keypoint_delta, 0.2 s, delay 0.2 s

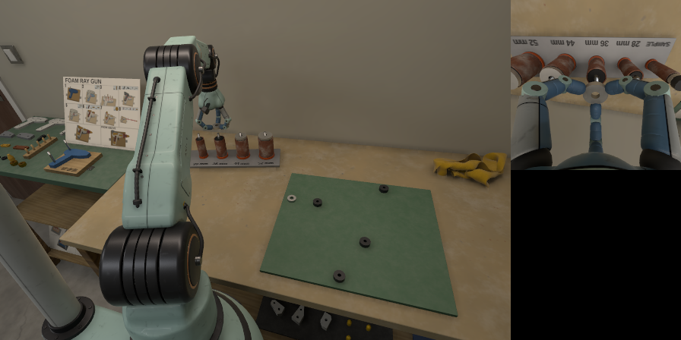R -189 521 928, 1 100 0, -82 0 58, 31, tips 0 -25 132, 21 11 132, -20 11 132. Base. Camera 664, -6 62 78, 100 9 0

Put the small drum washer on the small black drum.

R499519501489500509513500492t500502499i495498498m504497498 B500500500
